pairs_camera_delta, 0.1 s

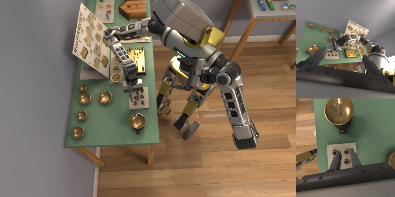R -79 4 1190, 8 78 62, -98 16 -8, 27. L 122 -111 862, -77 -15 62, 28 -95 12, 110. Base. Camera 1118, -1 -47 -88

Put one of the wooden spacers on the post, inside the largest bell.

R: position x=+0 y=+3 z=+3 rotation rx=+0.1 ry=+0.0 rz=+0.0 | base forward=+0 left=+0 turn_left=+0.0
